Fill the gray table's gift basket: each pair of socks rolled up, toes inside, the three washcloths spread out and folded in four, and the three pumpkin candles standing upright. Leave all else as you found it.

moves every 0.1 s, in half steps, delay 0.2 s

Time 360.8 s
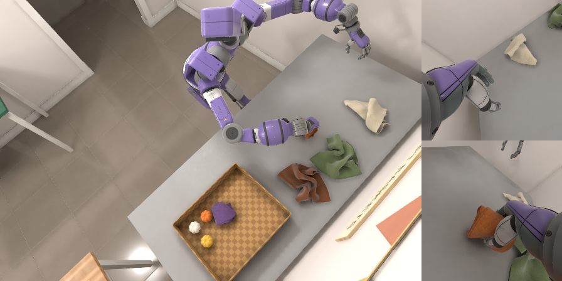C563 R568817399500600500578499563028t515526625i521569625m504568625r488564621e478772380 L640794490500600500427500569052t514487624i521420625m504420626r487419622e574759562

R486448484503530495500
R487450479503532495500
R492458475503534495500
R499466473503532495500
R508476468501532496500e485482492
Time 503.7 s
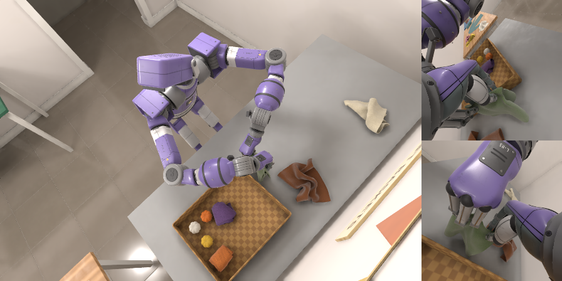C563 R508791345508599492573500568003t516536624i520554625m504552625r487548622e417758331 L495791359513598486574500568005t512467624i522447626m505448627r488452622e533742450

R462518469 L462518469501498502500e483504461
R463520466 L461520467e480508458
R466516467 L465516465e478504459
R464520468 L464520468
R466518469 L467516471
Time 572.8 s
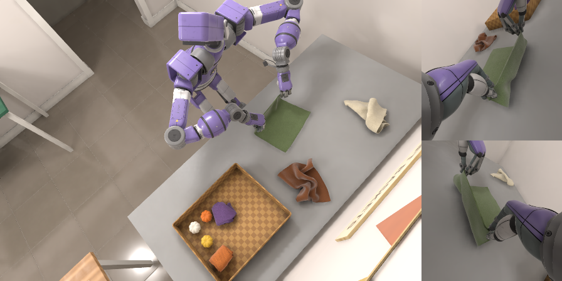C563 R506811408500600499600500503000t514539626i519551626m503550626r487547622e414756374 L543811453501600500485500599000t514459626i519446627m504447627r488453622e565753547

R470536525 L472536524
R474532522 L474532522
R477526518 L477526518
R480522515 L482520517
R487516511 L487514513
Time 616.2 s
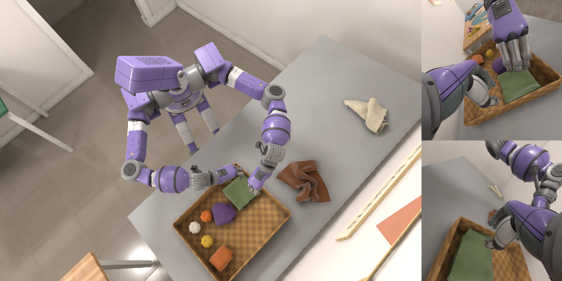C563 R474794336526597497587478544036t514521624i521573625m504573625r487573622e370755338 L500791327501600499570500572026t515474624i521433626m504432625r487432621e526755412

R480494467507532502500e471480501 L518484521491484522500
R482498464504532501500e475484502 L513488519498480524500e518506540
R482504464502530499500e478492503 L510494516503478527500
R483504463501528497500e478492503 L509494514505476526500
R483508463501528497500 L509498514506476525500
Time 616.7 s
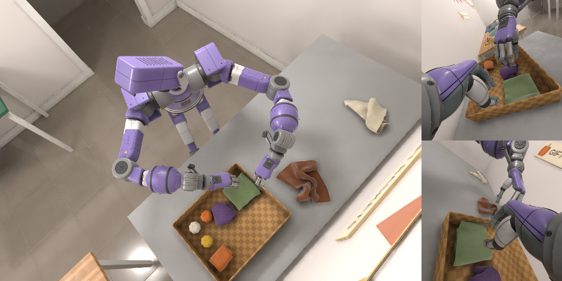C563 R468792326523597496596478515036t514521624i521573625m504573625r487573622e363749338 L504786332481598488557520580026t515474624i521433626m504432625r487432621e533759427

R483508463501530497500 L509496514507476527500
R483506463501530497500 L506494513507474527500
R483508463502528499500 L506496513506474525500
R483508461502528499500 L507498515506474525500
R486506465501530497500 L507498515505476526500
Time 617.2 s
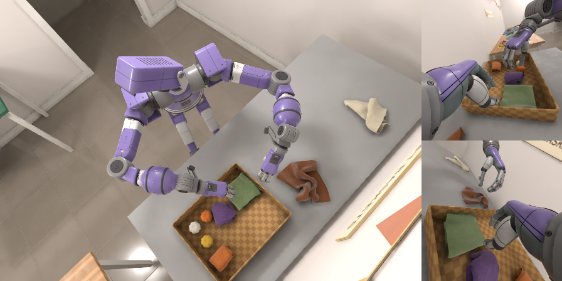C563 R464794317523597491597476490036t514521624i521573625m504573625r487573622e358747339 L506785336461591487531526591026t515474624i521433626m504432625r487432621e536761435

R485508463501530497500 L507498515507474527500
R483508463501530497500 L507496515507474527500
R483508461502530499500e494500502 L507496515507474527500
R483506463500528500500 L505498515506476525500
R485506463499528498500 L505498515506476525500
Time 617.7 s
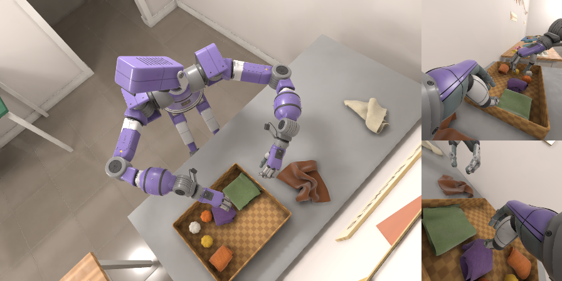C563 R460796307522597487590475465036t514521624i521573625m504573625r487573622e355748339 L507784339445581481504525597026t515474624i521433626m504432625r487432621e537761444

R485508463501530497500 L505498515506474525500
R483508463501530497500 L505498515506474525500
R486506465501528497500 L505498515505476528500
R486508465502528499500 L505498515507476527500
R485508463502530499500 L505498515506474525500
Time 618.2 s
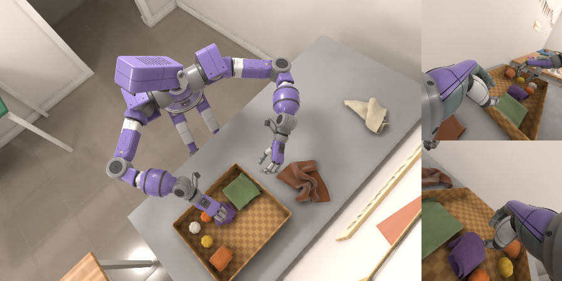C563 R456798297520597483577474442036t514521624i521573625m504573625r487573622e355750340 L508783343433568471476517596026t515474624i521433626m504432625r487432621e538760453

R483506463500530500500 L505498515506474525500
R485506467499526498500 L504498513506478523500
R489506472499522498500 L504498511505482520500
R493504479502516499500e509496497 L501498508503486514500
R496502487500510500500 L502498506503490509500e501486510
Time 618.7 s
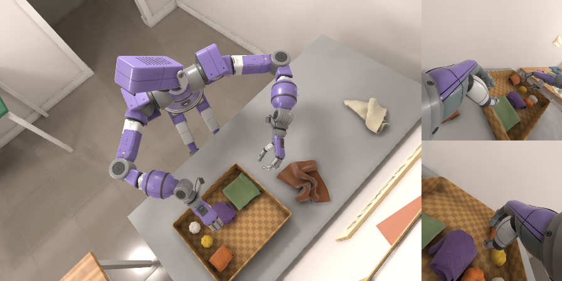C563 R451799288516597480560474425036t514521624i521573625m504573625r487573622e357753339 L509781346426554459454504589026t515474624i521433626m504432625r487432621e539757462

hold
R497502499500502500500
hold
hold
hold
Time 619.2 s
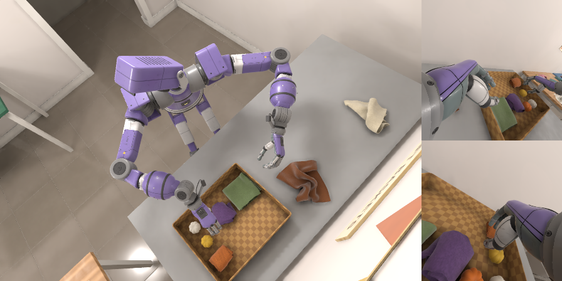C563 R451800285515597479555474421036t514521624i521573625m504573625r487573622e358753339 L509781347426550456449500586026t515474624i521433626m504432625r487432621e539755464

B500503503
B499507507
B498512512
B498517517
B497522522
B497526527
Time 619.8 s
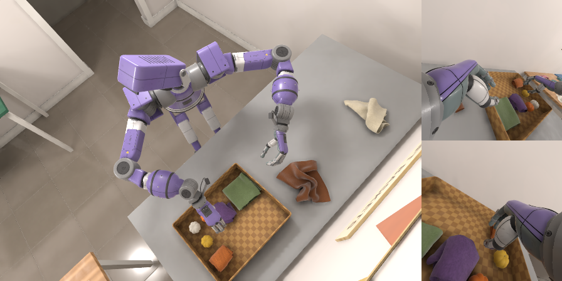C563 R457800288516597480557474422036t514521624i521573625m504573625r487573622e362753339 L514781351427551454447500585026t515474624i521433626m504432625r487432621e541755468

B496530531
B495533534
B494536537
B495537538
B495538540
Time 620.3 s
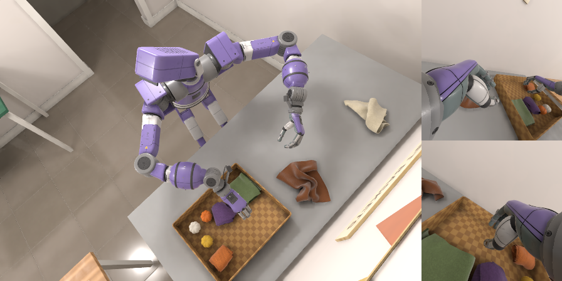C563 R487800303518597482565474428036t514521624i521573625m504573625r487573622e385753343 L537781371432551447438500579026t515474624i521433626m504432625r487432621e550755488

B494538539
B494538540
B494538539
B495536538
B495534535
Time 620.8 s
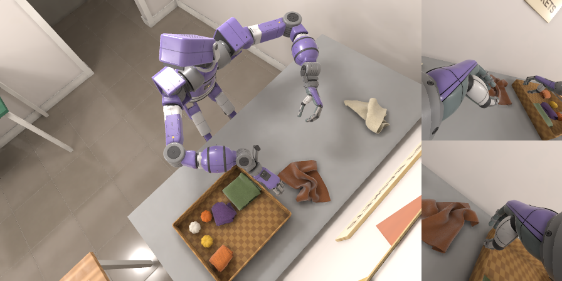C563 R524800327520597484575474438036t514521624i521573625m504573625r487573622e417753352 L564781402441551437427500569026t515474624i521433626m504432625r487432621e560755519

B496531532
B496527528
B497523524
B497519520
B498514514
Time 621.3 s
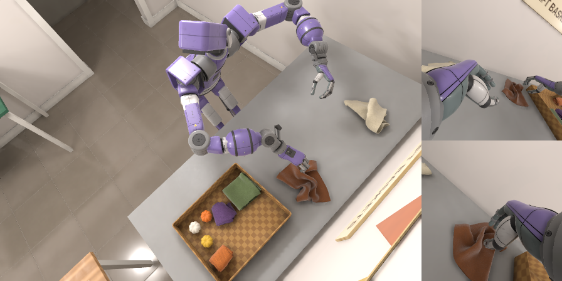C563 R551800350522597487581474448036t514521624i521573625m504573625r487573622e443753363 L582781429448550431420500560026t515474624i521433626m504432625r487432621e565755547

B499509509
hold
hold
hold
hold
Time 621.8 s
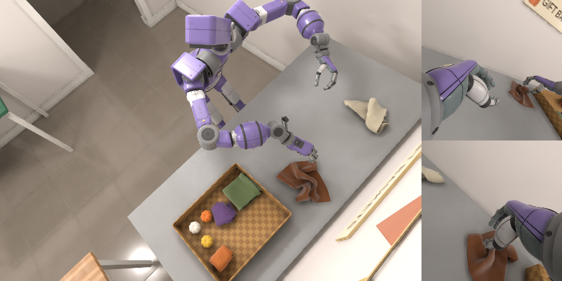C563 R560800359522597487583474451036t514521624i521573625m504573625r487573622e453753369 L588781439451550429418500557026t515474624i521433626m504432625r487432621e566755558

hold
R503502501500506500500
R504506499502512499500
R508510499501520497500
R510514499501528497500
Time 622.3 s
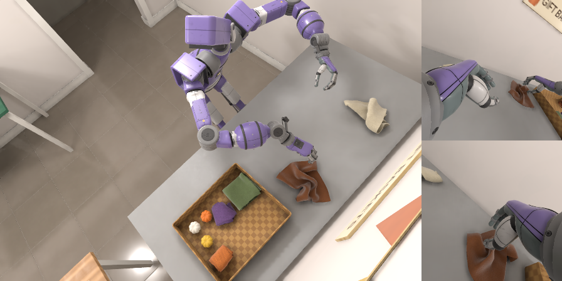C563 R560800358522597487582474448036t514521624i521573625m504573625r487573622e453753369 L587781439451551429418500557026t515474624i521433626m504432625r487432621e566755557

R513516500501534497500
R513518500501536497500
R513518500501536497500
R513518500503536497500
R513518500503538497500e545510521
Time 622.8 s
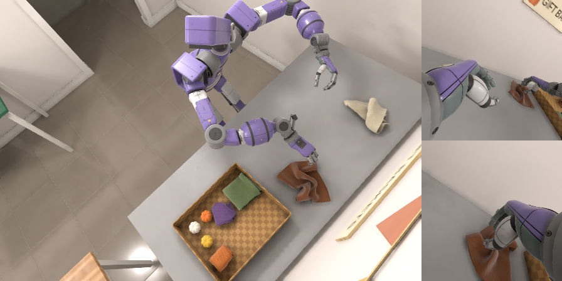C563 R562804358520596483564474428036t514521624i521573625m504573625r487573622e460757371 L587781439451551429418500557026t515474624i521433626m504432625r487432621e566755557

R513518500501538497500
R515518499501536497500
R515518499501536497500
R514518497501536497500
R512518498501536497500
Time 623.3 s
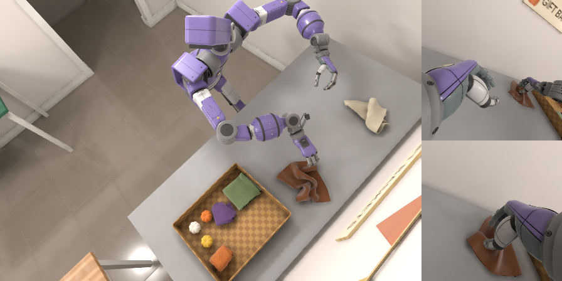C563 R566809358517596480536475410036t514521624i521573625m504573625r487573622e472761377 L587781439451551429418500557026t515474624i521433626m504432625r487432621e566755557

R513518500501536497500
R515518499501536497500
R515516499501534497500
R513516500501532497500
R508512499501524497500
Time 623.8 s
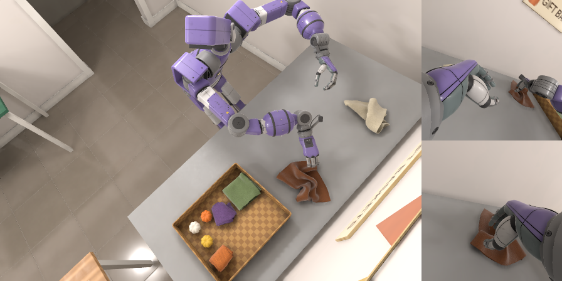C563 R569814357512597477505476403036t514521624i521573625m504573625r487573622e485764387 L587781439451551429418500557026t515474624i521433626m504432625r487432621e566755557

R504508501501516497500
R502504499499508498500
hold
hold
hold
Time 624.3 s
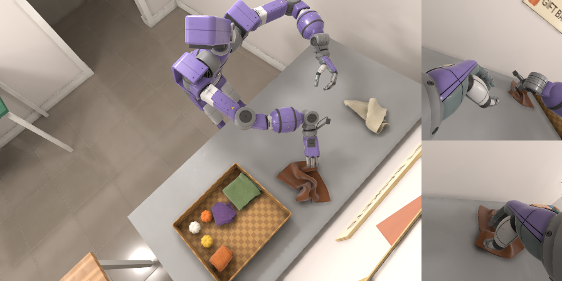C563 R570816357510597476488477403036t514521624i521573625m504573625r487573622e493766395 L587781439451551429418500557026t515474624i521433626m504432625r487432621e566755557

R501518508498500501500t501503500i500499500m500499500r500499499
R503536514496500501500t501507499i500496500m500498500r500498499e512510517
R504542513499500503500t500502500i500499500m500499500r500498500
R504534505502500499500t500507499i500496499m500498499r500498500
R501530502504500499500t500499500i500499500m500498500
R499524498504500499500t500502500i500498500m500499500r500495500
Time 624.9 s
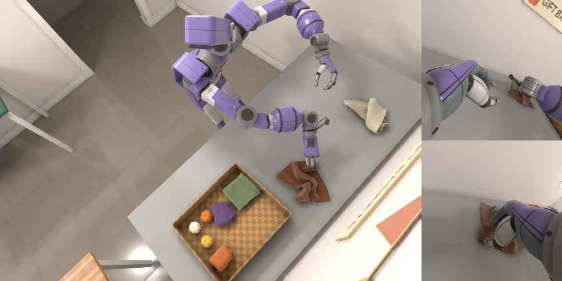C563 R571822359509596474489476404030t515526624i521570625m504571625r487571621e495767398 L587781439451551429418500557026t515474624i521433626m504432625r487432621e566755557

R499514498t500499501m500499501r500498500
R501506497498500501500t500502500i500496500m500496500r500496500
R501502496496500501500t500503500i500496500m500495500
R499500496494500502500t500504500i500496500m500495500r500495500
R499500498494500500500i500496500m500495500
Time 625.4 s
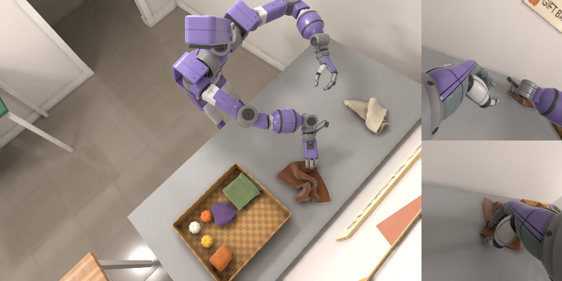C563 R571827359509597476488477403026t515527624i521567625m504569625r487567621e495769400 L587781439451551429418500557026t515474624i521433626m504432625r487432621e566755557

R499502498t500503499i500498499m500499499r500495500
R499502498496500499500t501512497i500493499m500497499r500496500
R499502498496500501500t502519494i500490497m500495498r500496500
R499502498494500502500t502517494i500490497
Rt501511496i499492498m500495499r500498500
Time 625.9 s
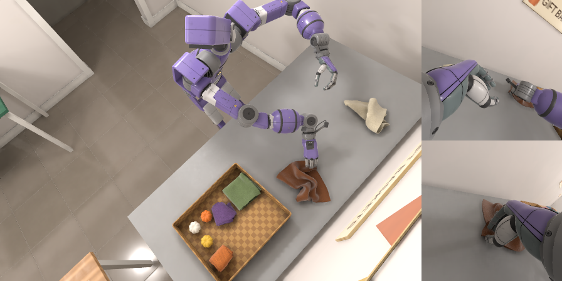C563 R571827358509596472488473404013t515534623i521561625m504563624r487560622e496770401 L587781439451551429418500557026t515474624i521433626m504432625r487432621e566755557

R499502498496500499500r500498500
R499502498496500499500t501507498i499494498m500497500r500498500
Rt501508497i500493497m500497499r500497500
Rt501509497i500492497
Rm500498500r500498500
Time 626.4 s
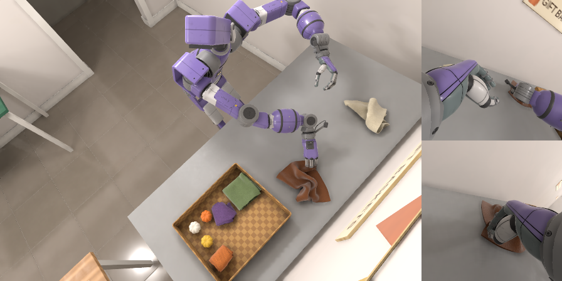C563 R571827357508594468489469406000t516546620i520555624m504556623r487556622e496771402 L587781439451551429418500557026t515474624i521433626m504432625r487432621e566755557

Ri500491497
Rt502509496m500498500r500498500
Ri499490497m500497499
hold
Rt502510496r500499500
Rt500492504i500499501m500501502r500497500
R499498498t500491504i501501501m500503502r500505500
R501486497510500499500
R501476496520500497500t500493502i501504500m500504501r500507500
R501478497518500498500t500493501i500504500m500504501r500504500
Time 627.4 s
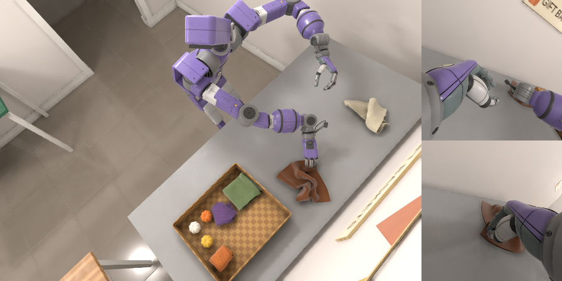C563 R571827357508594468489469406000t515542623i521555626m504554624r487552622e496771402 L587781439451551429418500557026t515474624i521433626m504432625r487432621e566755557

R501490504510500499500t500497500i500502500m500502500r500502500
R503498508506500500500t500496500i500503500m500504500r500504500
R502500506t500499500i500501500m500502500r500502500
R502500506504500499500t500496500i500505500m500505500r500505500
R502500506t500499500i500502500m500501500r500501500
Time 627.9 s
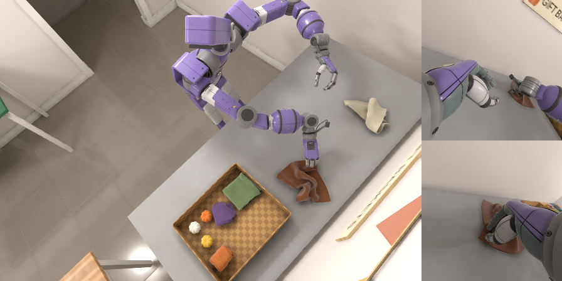C563 R571824358509597479488480403010t515534625i521559626m504559625r487560622e495768398 L587781439451551429418500557026t515474624i521433626m504432625r487432621e566755557

R499500504502500499500t500494500i500506500m500505500r500505500
R500500506503500501500t500498500i500501500m500501500r500501500
R502500506504500501500t500494500i500506500m500506500r500506500
R502500506t500499500i500501500m500501500r500501500
R501500504504500499500t500494500i500506500m500506500r500506500
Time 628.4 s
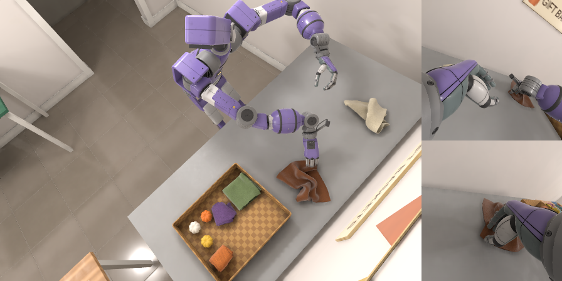C563 R571824359510598482488483402020t515529625i521564626m504564625r487565622e495768398 L587781439451551429418500557026t515474624i521433626m504432625r487432621e566755557

R499502504t500499500i500501500m500501500r500501500
R501512502t500495500i500505500m500505500r500505500
R501524502t500499500i500501500m500501500r500501500
R500520500498500501500
R499508498496500501500t500503500i500497500m500497500r500497500
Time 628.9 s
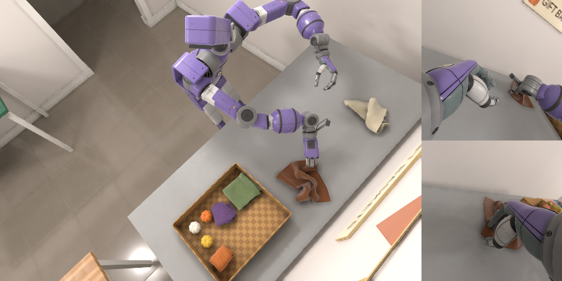C563 R571824360510598484488485402030t515525625i521569626m504569625r487570622e495768398 L587781439451551429418500557026t515474624i521433626m504432625r487432621e566755557

R499502496t501507499m500499500r500493500
R499502496496500501500t501512498i499495499m500497499
R501502496t501517496i499491498m500495499r500495500
R501502497496500499500t501514496i499491498m500495499
R499502498496500499500t501515494i500490497m500494498r500497500
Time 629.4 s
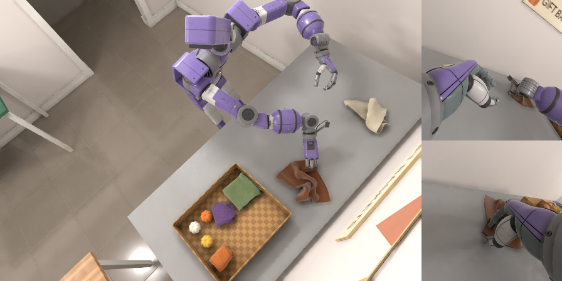C563 R571827360509598482488483402022t516530624i521567625m504568625r487565622e495769400 L587781439451551429418500557026t515474624i521433626m504432625r487432621e566755557

R499502498494500500500i500493498m500495499r500497500
R500500500492500501500t501507498i500495499r500497500
R501500502492500501500m500498500
R500500500492500501500t501505499i500495499m500498500r500498500
R499502498492500503500t501506498i500493498m500497500r500497500
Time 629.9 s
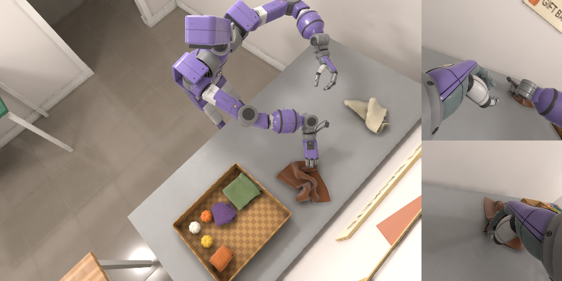C563 R571827359509597477488478403000t516547619i521557623m504560623r487561622e496770401 L587781439451551429418500557026t515474624i521433626m504432625r487432621e566755557

R499502498492500503500t501507498r500497500
R500500500494500500500t501507497i499492497m500497499r500497500
R501500502496500499500t501508497
R500500500r500498500
hold
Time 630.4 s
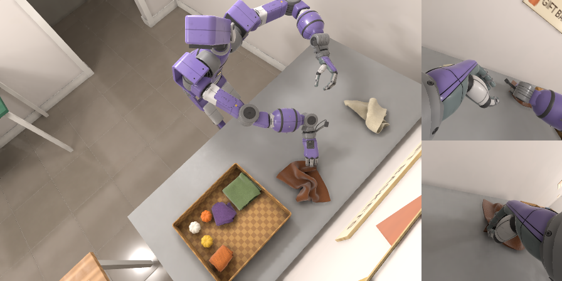C563 R571827359508595471488472405000t516548620i521557624m504557623r487557622e496771402 L587781439451551429418500557026t515474624i521433626m504432625r487432621e566755557

Ri500491497m501498500
hold
Rt501508497
R500498500502500499500r500499500
R499488498508500499500t501507497
R499478496516500499500t501506498i499492498
R499476496518500498500t501501499i500494498m500500501r500501500
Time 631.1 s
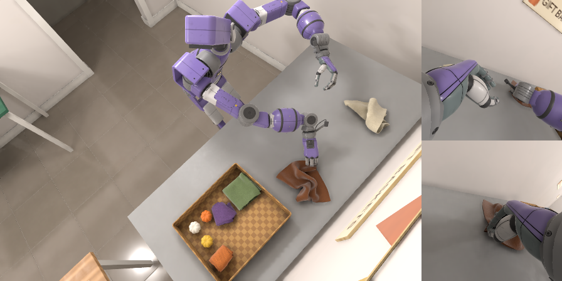C563 R571827359509596472489473404000t516548620i521557624m505555623r487554622e496770402 L587781439451551429418500557026t515474624i521433626m504432625r487432621e566755557

R499482498514500497500t500492502i500499500m499504501r500505500
R501488497510500499500t499485504i500504501m499506502r500508500
R499494498t499488503r500505500
R499496498504500499500t500489502i500507501m500506501r500506500
Rt500496500i500502500m500502500r500502500
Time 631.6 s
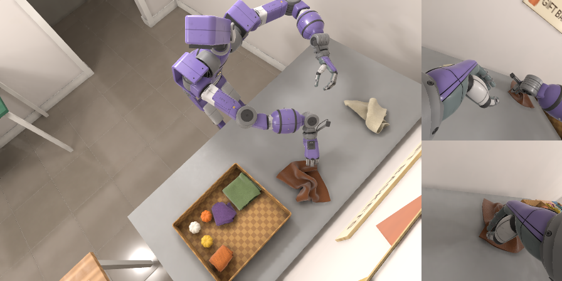C563 R571823359510598483488484402006t515538624i521558625m504559625r487560622e495768398 L587781439451551429418500557026t515474624i521433626m504432625r487432621e566755557

R499496498504500499500t500494500i500505500m500505500r500505500
Rt500498500i500502500m500501500r500501500
R499496498503500501500t500494500i500506500m500505500r500505500
R499498498504500501500t500498500i500502500m500502500r500502500
R499496498t500494500i500505500m500506500r500506500e500490494
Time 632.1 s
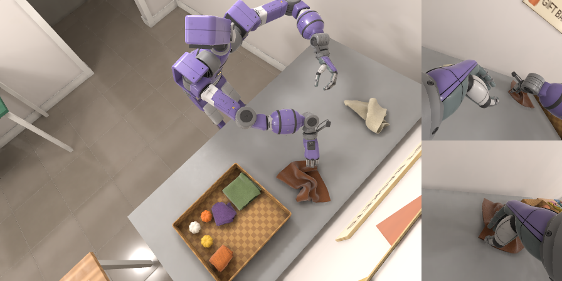C563 R571822358511598485488486402021t515529624i521565626m504565625r487565622e494767397 L587781439451551429418500557026t515474624i521433626m504432625r487432621e566755557

R499496498504500499500t500498500i500502500m500502500r500502500
Rt500494500i500506500m500505500r500506500
R502496499504500501500t500498500i500502500m500502500r500502500
Rt500494500i500505500m500506500r500505500
R500496500504500499500
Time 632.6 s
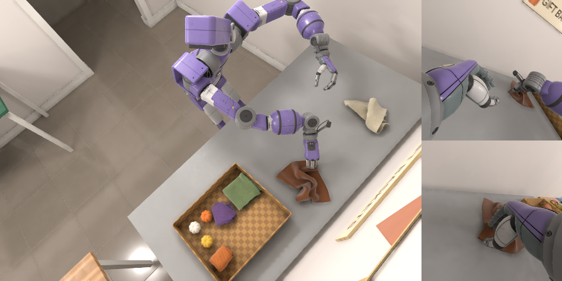C563 R571821358511599488488489401034t515522624i521571626m504571625r487572622e494766396 L587781439451551429418500557026t515474624i521433626m504432625r487432621e566755557

Ri500503500
hold
hold
hold
R501510504498500501500t500503500i500498500m500499500r500498500
R500518506494500502500t501508499i500495499m500498499
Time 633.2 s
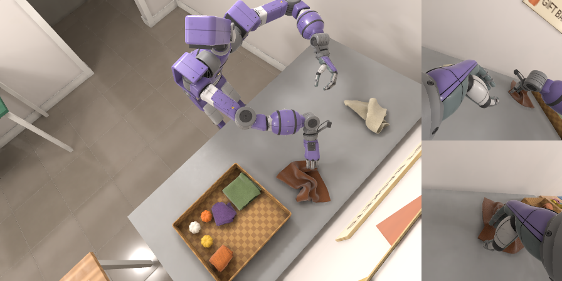C563 R571820358511599490488492401043t515518624i521575626m504576625r487576622e494765395 L587781439451551429418500557026t515474624i521433626m504432625r487432621e566755557

R500524506t500502500i500498500m500499500
R499522504t501508499i500496499m500497499
R499524503t500498500i500501500m500499500
R501522502m500499500
R500514500t499496501
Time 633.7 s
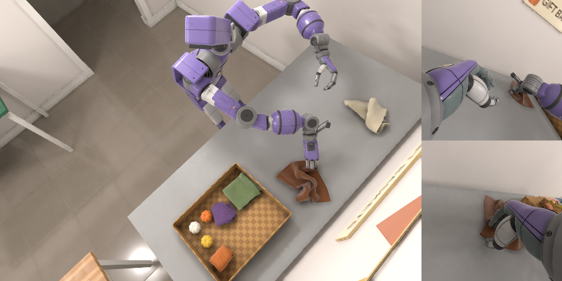C563 R571825359510599488488489401032t516525624i521571625m504573625r487574622e494767397 L587781439451551429418500557026t515474624i521433626m504432625r487432621e566755557

hold
Rm500499501
hold
R499504498t500502500i500498500m500498500r500497500
R501504496507500502500t500504499i500499500m500499499r500494500
R499506492510502505500t501510498i500496499m500498499
R499506492508502506500t501515497i500493499m500496500
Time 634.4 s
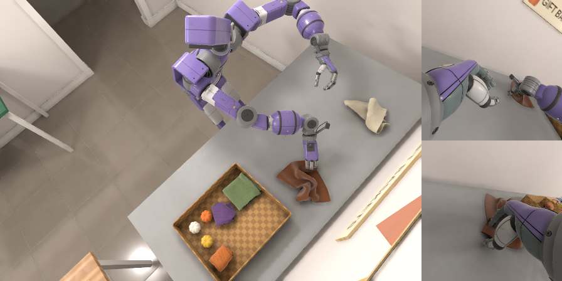C563 R571827359510599488488489401036t515521625i521572625m504573625r487573622e495769399 L587781439451551429418500557026t515474624i521433626m504432625r487432621e566755557

R499506496503500503500t501513497i500494499m500497500
R499506496500500500500t499495501i500502501m500501501r500498500
R499506496498500501500t499495502i500499501m500497501r500496500
R499506496498500501500
R499506496496500501500t500501501i500497501r500496500
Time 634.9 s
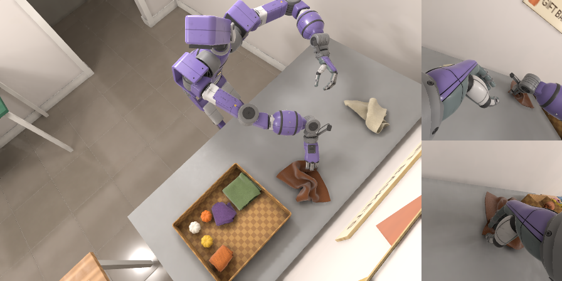C563 R571828358508599492488493401018t516534622i521566624m504568624r487567622e497767401 L587781439451551429418500557026t515474624i521433626m504432625r487432621e566755557

R497506499496500501500t500503501i500497501m500497501
R498506501494500500500t500503500i500496500m500497501r500496500
R497506499494500500500t500504500i500496500m500496501
R499506498494500502500t500505500i500494500m500495500r500495500
R500508500494500502500m500495500
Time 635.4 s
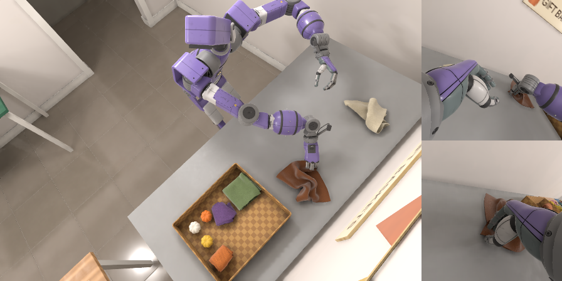C563 R571827357507599487488488401017t515531625i521562626m504565625r487562622e497768401 L587781439451551429418500557026t515474624i521433626m504432625r487432621e566755557

R501506502494500502500t500505500i500494500m500494500r500495500
R499508503494500500500t500507499i500492499r500494500
R498508501494500500500t500507499i500491499m500494499r500494500
Rt500503499i500496499m500493499r500494500
Ri499496498r500495500
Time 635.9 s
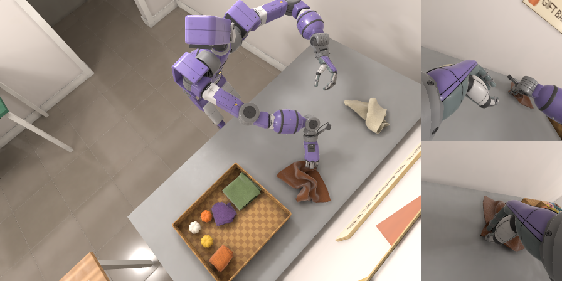C563 R571827357507598481488482402009t515534625i521557627m504559626r487554622e497769402 L587781439451551429418500557026t515474624i521433626m504432625r487432621e566755557

Ri499497498m500494499
Rm500494499
Ri500499499m500494500
Rt500507498i500494498m500498499
Rt501516496i499488496m501496498
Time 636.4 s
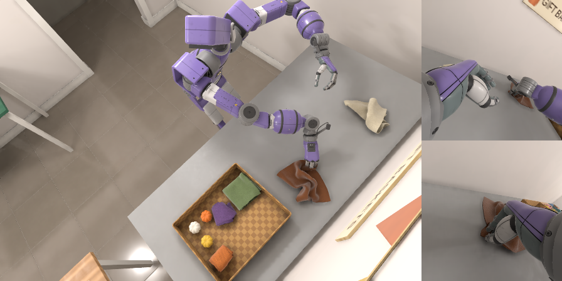C563 R571827357507598479488480403006t515533625i521554627m504553626r487547622e497769402 L587781439451551429418500557026t515474624i521433626m504432625r487432621e566755557

Rt502524492i499484494m501494496
Rt504527490i498483493m501493496
hold
Ri497493497
hold
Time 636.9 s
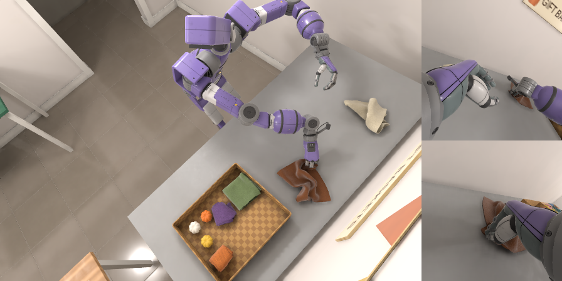C563 R571827357507598480488480403000t513539624i523542623m504552625r487547622e497769402 L587781439451551429418500557026t515474624i521433626m504432625r487432621e566755557

hold
Ri498492496
hold
R498508501501500502500
Ri497495498
hold
R498506501i497494497
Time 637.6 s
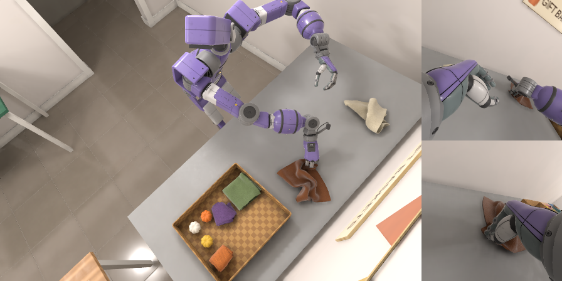C563 R571827357506598480488480403000t513539624i523541622m504552625r487547622e497769402 L587781439451551429418500557026t515474624i521433626m504432625r487432621e566755557

Ri499491496
R498504501t505521492
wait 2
R499502498
R497498499
R498492501
